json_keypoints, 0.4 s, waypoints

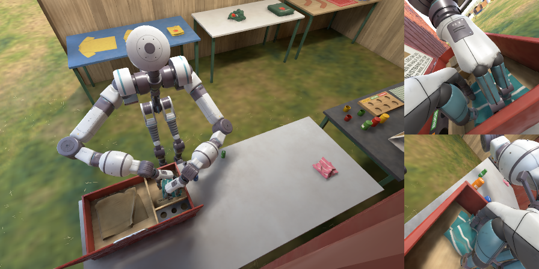R 624 -132 45, 22 -11 -97, 2 99 -11, 75, tips 21 10 153, 30 106 155, 6 106 154. L 700 -111 39, 10 -4 -99, 0 100 -4, 20, tips 21 -38 153, 30 -78 154, 6 -79 154. Base. Camera 1276 -154 1369, -57 24 -78, 38 92 0
{"right": {"points": [597.9, -119.7, 161.7, 623.3, -179.9, 50.3, 624.9, -85.0, 40.3], "thumb": [21.3, 10.2, 153.5], "index": [30.0, 105.6, 154.8], "middle": [5.5, 106.3, 154.4]}, "left": {"points": [688.3, -106.5, 158.3, 700.4, -91.1, 38.2, 700.3, -131.4, 39.8], "thumb": [21.3, -37.8, 153.3], "index": [30.0, -78.5, 154.2], "middle": [6.0, -78.6, 154.1]}, "base": [0.0, 0.0, 0.000]}

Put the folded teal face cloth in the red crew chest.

{"right": {"points": [597.9, -119.5, 159.6, 623.4, -180.0, 48.3, 625.0, -84.6, 38.2], "thumb": [21.4, 10.3, 153.5], "index": [29.9, 105.8, 154.8], "middle": [6.2, 107.0, 155.1]}, "left": {"points": [688.3, -106.7, 154.2, 700.5, -91.3, 34.1, 700.3, -131.7, 35.8], "thumb": [21.4, -38.3, 152.6], "middle": [6.0, -78.7, 154.1]}, "base": [0.0, 0.2, 0.000]}
